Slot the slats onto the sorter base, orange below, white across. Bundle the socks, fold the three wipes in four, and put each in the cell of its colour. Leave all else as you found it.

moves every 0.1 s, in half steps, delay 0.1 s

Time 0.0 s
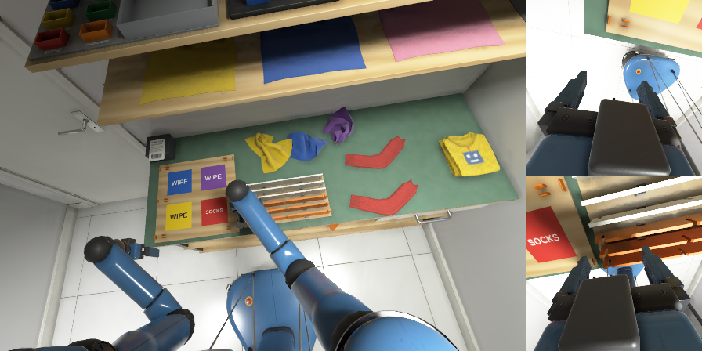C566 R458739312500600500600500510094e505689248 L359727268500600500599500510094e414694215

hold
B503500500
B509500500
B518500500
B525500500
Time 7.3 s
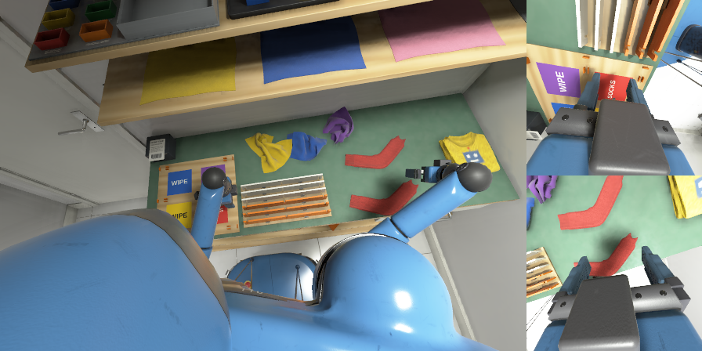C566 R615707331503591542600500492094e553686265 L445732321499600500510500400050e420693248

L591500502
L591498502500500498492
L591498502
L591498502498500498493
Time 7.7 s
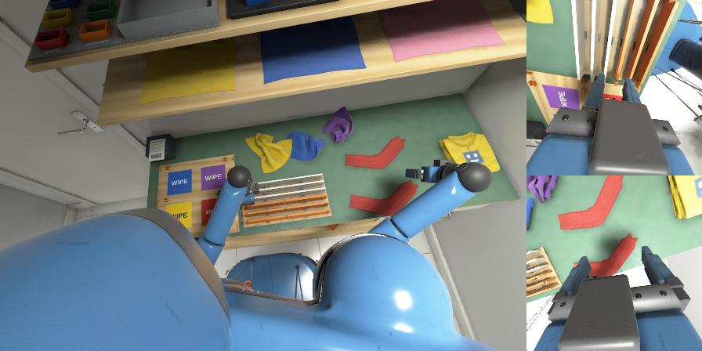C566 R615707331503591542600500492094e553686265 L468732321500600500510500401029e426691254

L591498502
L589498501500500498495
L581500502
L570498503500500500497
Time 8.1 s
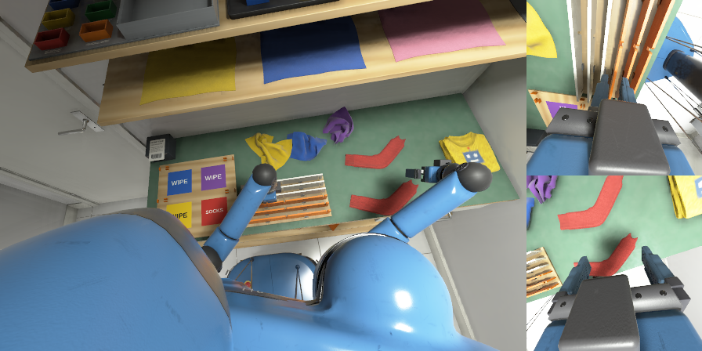C566 R615707331503591542600500492094e553686265 L485732322500600500510500401023e436688260

L553498500
L535498499
L518500501
hold
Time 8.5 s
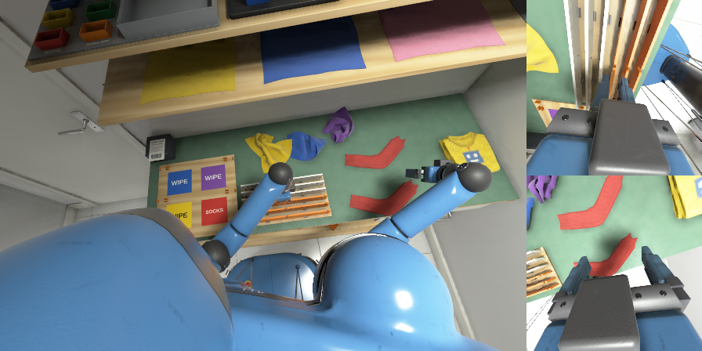C566 R615707331503591542600500492094e553686265 L494732322500600500510500401020e441685263

hold
hold
hold
R500500500
R500510500e502510500 L500510500e498512498
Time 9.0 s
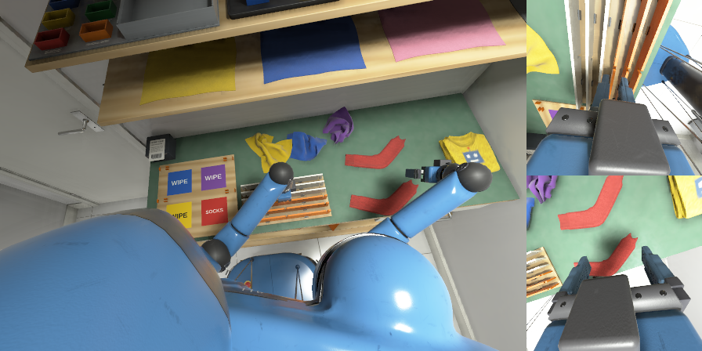C566 R615707331503591542600500492094e553686265 L493732322500600500510500401020e441685263

R500526500e502526500 L498526500e498528498
R500538500e500538500 L498538500e498540498
R500540500e500540500 L500540500e498542500
R500534500e502536500 L500534500e500536500
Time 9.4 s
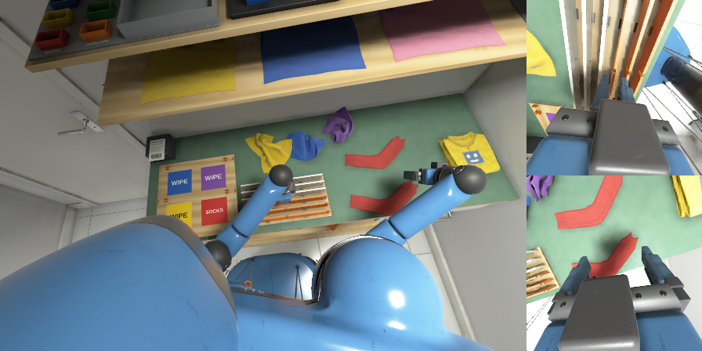C566 R615714331503591542600500492094e553694265 L493738322500600500510500401020e441693263

R500518500e502520500 L500518500e500522500
hold
hold
L500500498
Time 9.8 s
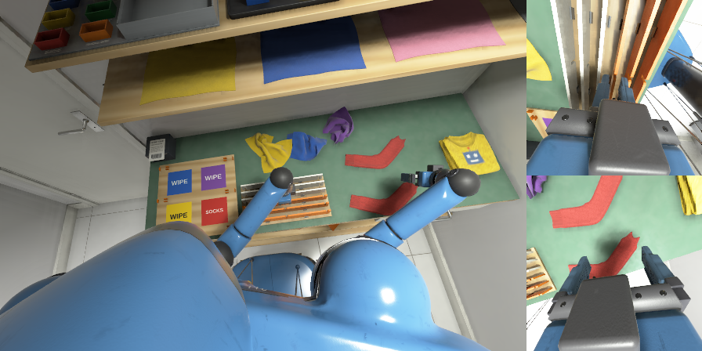C566 R616717331503591542600500492094e553696265 L493741322500600500510500401020e441695263

hold
hold
L500512500
L502528498
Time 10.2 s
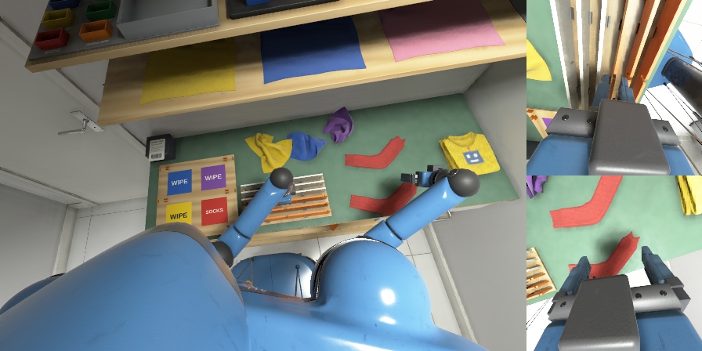C566 R615717331503591542600500492094e553696265 L493742322500600500510500401020e441695263

L503536496
L500536498
L500536500
L500536500
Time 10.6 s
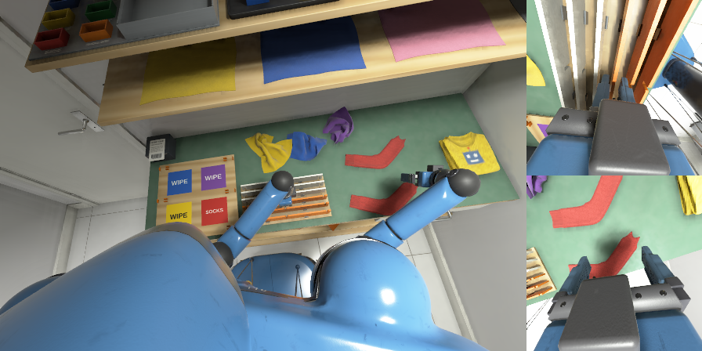C566 R615717331503591542600500492094e553696265 L494750321500600500510500401020e440696262

L500524498
L500508500
hold
L500500500
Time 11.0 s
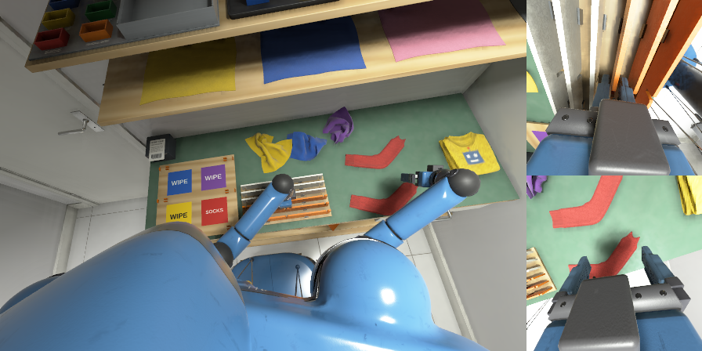C566 R615717331503591542600500492094e553696265 L494754322500600500510500401020e440696262

L500500500500500498480
hold
hold
hold
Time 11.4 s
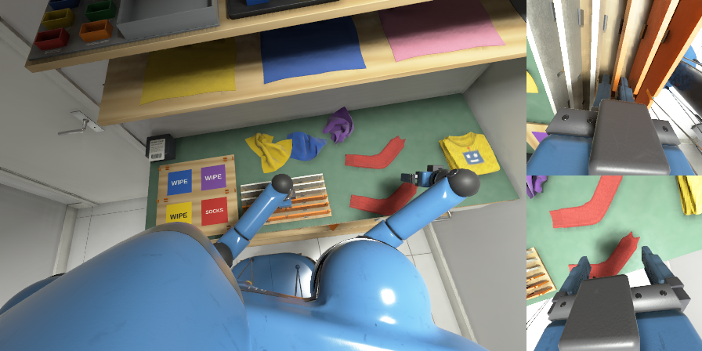C566 R615717331503591542600500492094e553696265 L494754322501600500510500401011e440696262

hold
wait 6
L500476498
L500454498
L500448500
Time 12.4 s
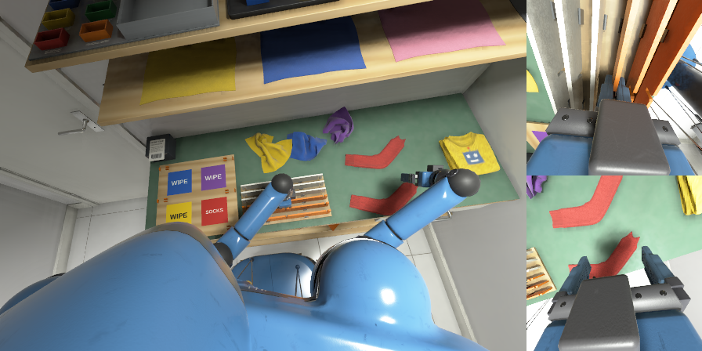C566 R615717331503591542600500492094e553696265 L494749321501600500510500401010e440696262

L500448500
L500446500
L500452500
L500472500
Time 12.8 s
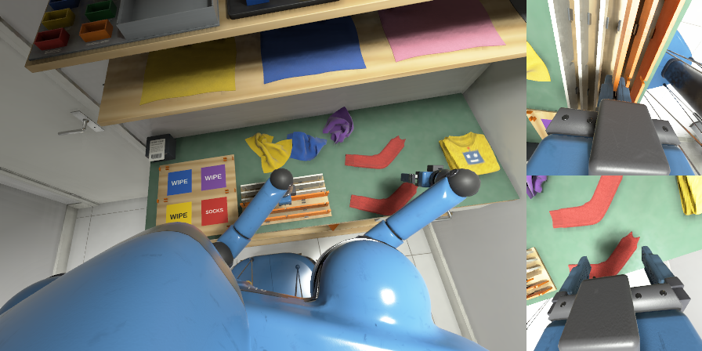C566 R615717331503591542600500492094e553696265 L494738322501600500510500401010e441695263

L498490500
hold
hold
L490500500
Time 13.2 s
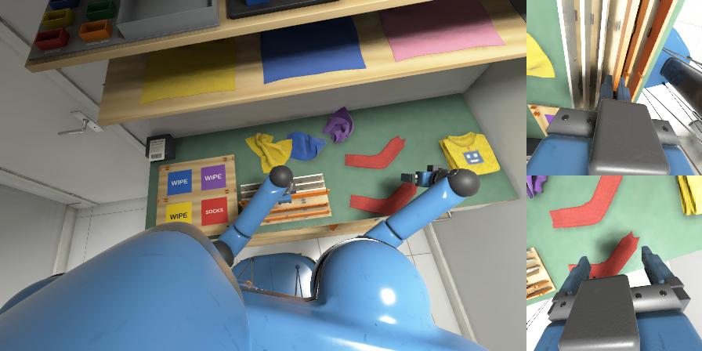C566 R615717331503591542600500492094e553696265 L494737322501600500510500401010e441695263

L475500504
L458500508
L448500512
L435500514
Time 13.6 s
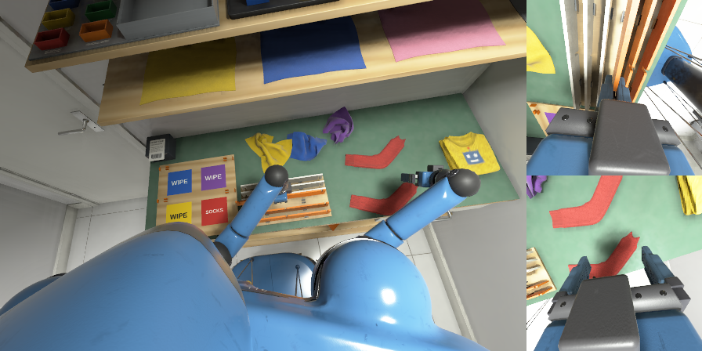C566 R616717331503591542600500492094e553696265 L487737323501600500510500401010e437697262

L427500517
L425500517
L425500517
L425498517
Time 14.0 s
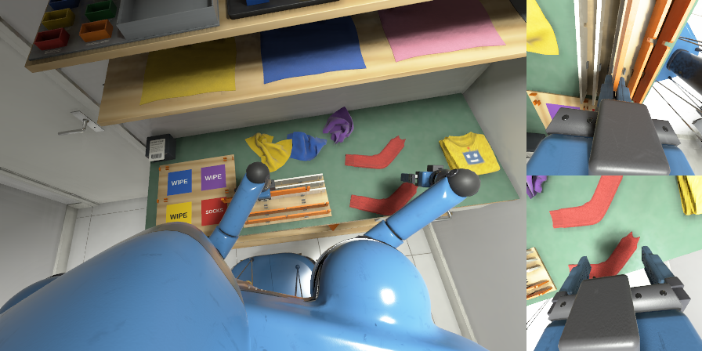C566 R615717331503591542600500492094e553696265 L471737327501600500510500401010e430699260

L425498517
L425500517
L425500517
L425500517
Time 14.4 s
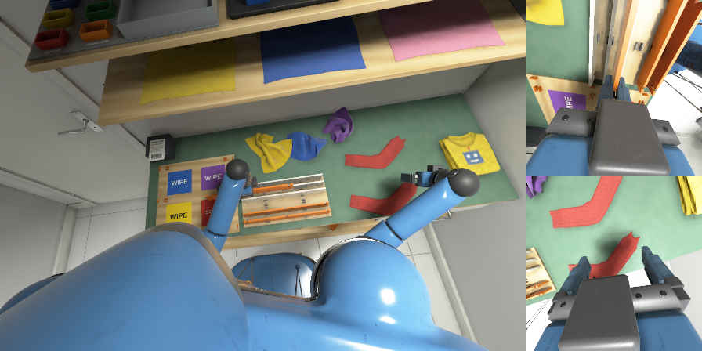C566 R615717331503591542600500492094e553696265 L454737330501600500510500401010e424700259

L425500517
L425500517
L425498517
L426500521
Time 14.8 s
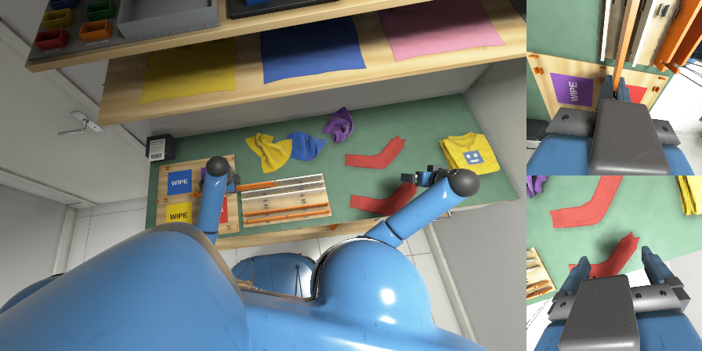C566 R615717331503591542600500492094e553696265 L437737334501600500510500401010e420700259

L427500525
L430500532
L433502538
L435502543
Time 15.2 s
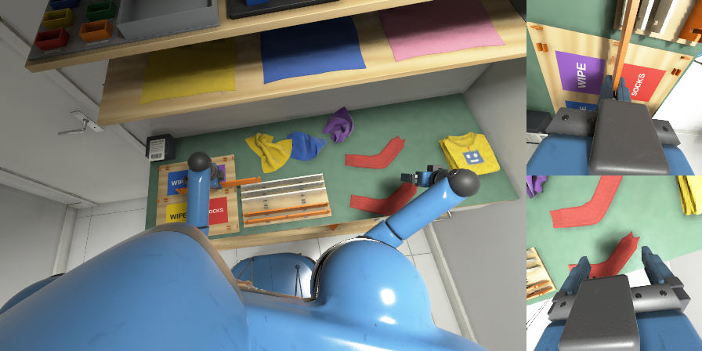C566 R615717331503591542600500492094e553696265 L421737341501600500510500401010e416699265

L438502547
L444504550
L447504555
L449502557
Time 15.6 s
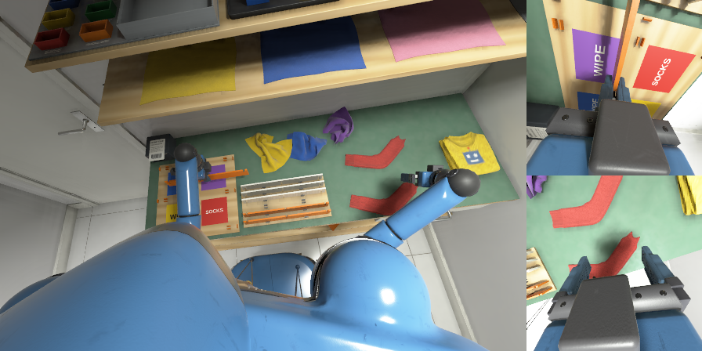C566 R615717331503591542600500492094e553696265 L408739351501600499510499401010e412694275

L451502559
L453504560
L453504560
L452504562
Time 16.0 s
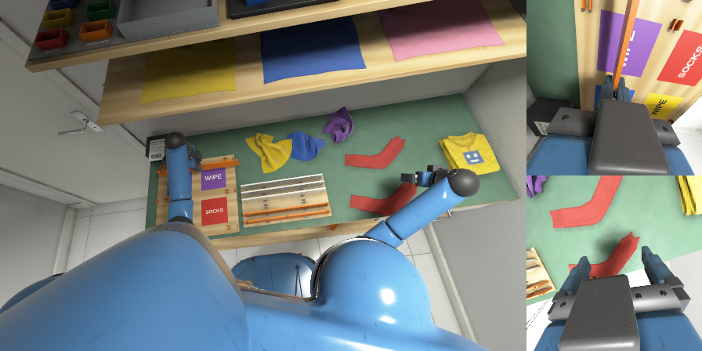C566 R615717331503591542600500492094e553696265 L396740366501600499510499401010e407686288

L455506558
L463518545
L477528531
L490530515
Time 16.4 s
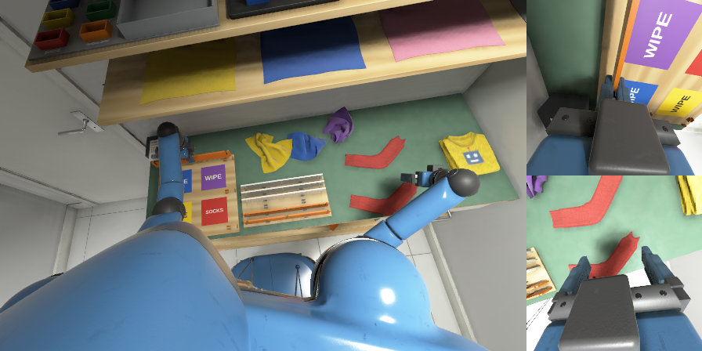C566 R615717331503591542600500492094e553696265 L388743376501600499510499401010e402675299

L497526504
L500514498
hold
hold
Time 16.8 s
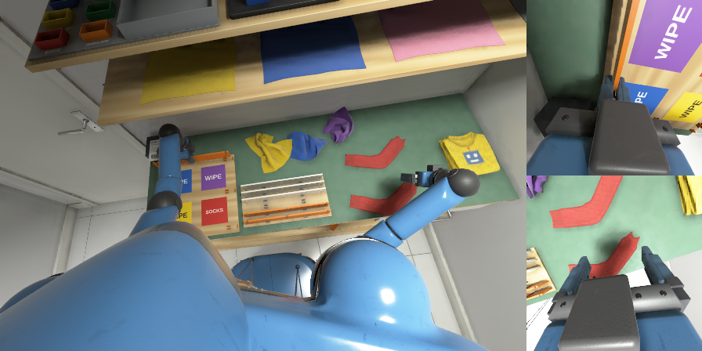C566 R615717331503591542600500492094e553696265 L387748377501600500510500401010e402674300

hold
hold
L500502500
L500504500
L500504498
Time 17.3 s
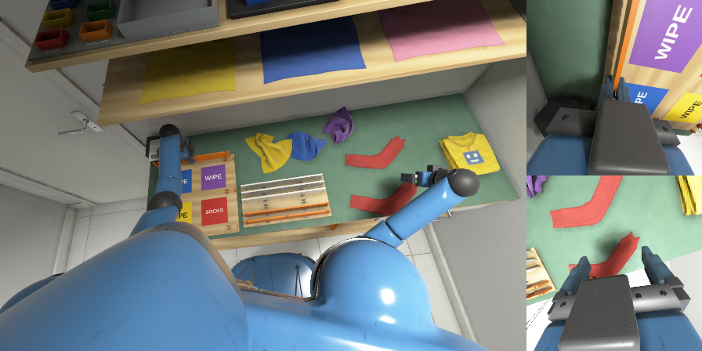C566 R615717331503591542600500492094e553696265 L387748377501600500510500401010e402674300

L500506498
L500508498
L500508498
L500510498
